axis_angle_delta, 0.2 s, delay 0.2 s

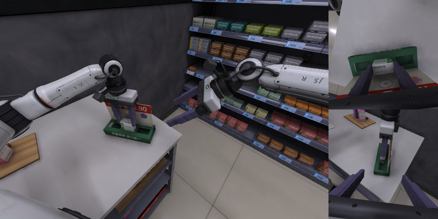R 496 108 189, -6 73 -68, 100 9 0, 108. L 469 316 86, 0 0 -100, -8 100 0, 57. Base. Head 19 42. Camera 149 28 517, 70 24 -67, 33 -95 0

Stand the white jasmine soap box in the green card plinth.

right position: 0.0 0.0 0.0
left position: 0.0 0.0 0.1; rotation: -0.11 -0.99 -0.10 0.1; gripper: 7.2
base: 0.0 0.0 0.0
